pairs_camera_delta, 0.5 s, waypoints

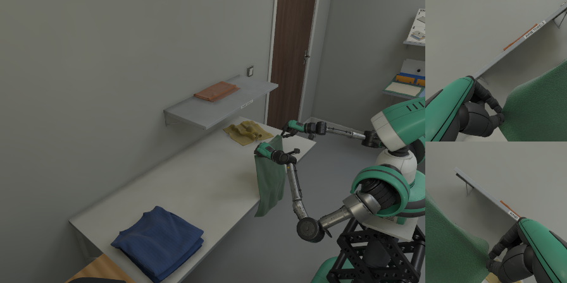R 410 -41 1767, -54 50 67, -70 -72 -3, 0, tips 15 32 124, 17 47 124, 6 45 63, -10 43 56, -22 42 51. L 243 68 1597, -37 39 84, 48 86 -19, 0, tips 15 -41 124, 17 -56 126, 6 -45 63, -10 -43 56, -22 -42 51. Base. Camera 1170, -2 -85 -53

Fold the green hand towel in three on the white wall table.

R: position x=-26 y=+27 z=+45 rotation rx=+0.0 ry=+0.4 rz=+0.3 thumb thumb_x=+3 thumb_y=+25 thumb_z=-10 index index_x=+5 index_y=-24 index_z=-13 middle middle_x=+0 middle_y=+0 middle_z=+0 ring ring_x=+0 ring_y=+0 ring_z=+0 little little_x=+0 little_y=+0 little_z=+0 | L: position x=-27 y=+27 z=+44 rotation rx=+0.1 ry=-0.1 rz=+0.0 thumb thumb_x=+3 thumb_y=-23 thumb_z=-11 index index_x=+4 index_y=+26 index_z=-13 middle middle_x=+0 middle_y=+0 middle_z=+0 ring ring_x=+0 ring_y=+0 ring_z=-1 little little_x=+0 little_y=+0 little_z=+0 | base forward=+0 left=+0 turn_left=+0.0
